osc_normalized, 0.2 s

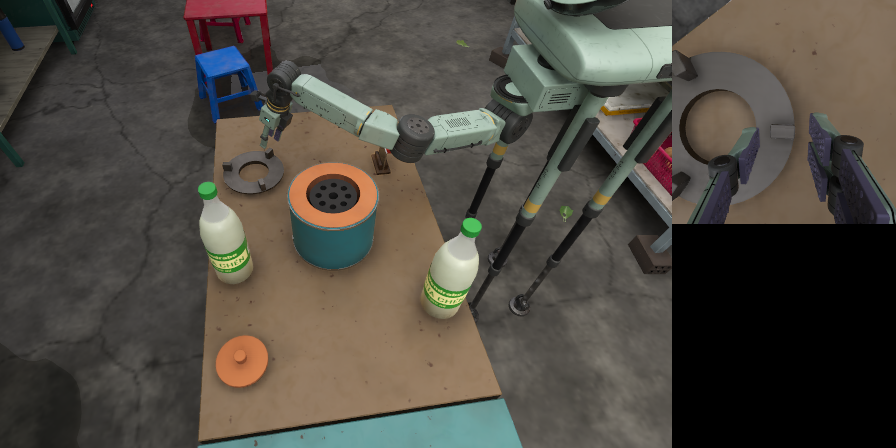R 925 -99 92, 26 -21 -94, -63 -78 0, 41. Base. Camera 865 914 919, -9 -62 -78, -99 14 1

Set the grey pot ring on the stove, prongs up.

[0.021, -0.012, -0.081, -0.014, 0.002, -0.020, 0.31, 0.000, 0.000, 0.000]
